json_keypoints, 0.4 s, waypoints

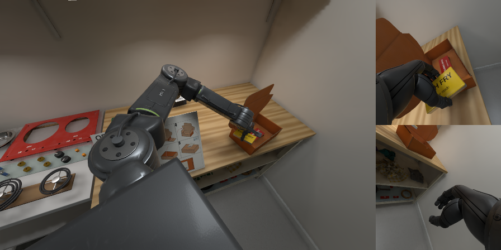R 415 -235 916, 19 8 -98, 90 40 20, 26, tips 13 20 104, 17 59 105, 4 58 105, -10 59 102, -23 61 92. L 566 216 977, 2 -9 -100, -98 -17 -1, 51, tips 14 -3 105, 18 -66 105, 3 -66 105, -11 -66 102, -23 -62 92. Base. Head 55 48. Camera 99 65 1491, 38 55 -74, 82 -57 0
{"right": {"points": [392.7, -244.7, 1034.0, 394.8, -244.1, 911.8, 435.7, -226.0, 921.2], "thumb": [12.7, 20.1, 104.4], "index": [17.3, 58.7, 104.9], "middle": [3.7, 58.1, 105.5], "ring": [-10.3, 59.0, 102.0], "little": [-23.1, 61.0, 91.9]}, "left": {"points": [562.8, 226.7, 1096.6, 530.9, 209.7, 976.9, 600.5, 221.9, 977.4], "thumb": [14.1, -2.9, 104.5], "index": [17.8, -66.0, 105.4], "middle": [3.0, -66.2, 105.3], "ring": [-10.7, -66.2, 101.9], "little": [-23.3, -61.7, 92.0]}, "base": [0.0, 0.0, 0.000], "head": [0.959, 0.837]}

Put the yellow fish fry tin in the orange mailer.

{"right": {"points": [392.8, -245.1, 1033.7, 394.8, -244.6, 911.5, 436.0, -226.4, 921.0], "thumb": [13.1, 19.6, 104.3], "index": [17.7, 58.6, 105.0], "middle": [3.7, 58.3, 105.8], "little": [-23.0, 61.4, 91.7]}, "left": {"points": [696.6, 208.6, 1074.3, 672.8, 211.9, 953.5, 728.8, 209.5, 955.4], "thumb": [13.9, -28.1, 102.3], "index": [17.4, -53.3, 103.5], "middle": [3.3, -59.7, 104.1], "ring": [-10.6, -63.2, 101.3], "little": [-23.3, -61.5, 92.0]}, "base": [-0.1, 0.1, 0.000], "head": [0.956, 0.837]}
